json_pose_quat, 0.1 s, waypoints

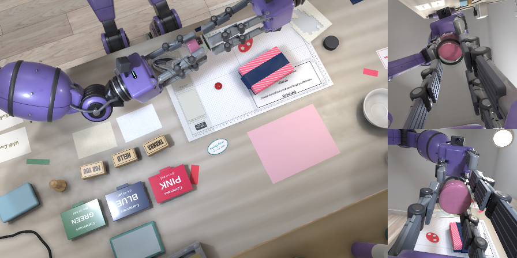R 535 55 954, -8 98 20, 99 10 -11, 38. L 534 108 979, 7 -98 -20, 100 7 -1, 32. Camera 880 -83 1651, -24 10 -97, 38 93 0
{"right": {"position": [0.535, 0.055, 0.954], "rotation": [0.598, -0.452, -0.441, -0.493], "gripper": 0.038}, "left": {"position": [0.534, 0.108, 0.979], "rotation": [0.461, 0.527, 0.569, -0.432], "gripper": 0.032}}

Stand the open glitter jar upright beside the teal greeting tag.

{"right": {"rotation": [0.597, -0.452, -0.441, -0.494], "gripper": 0.061}, "left": {"position": [0.534, 0.109, 0.979], "rotation": [0.461, 0.527, 0.569, -0.431], "gripper": 0.025}}
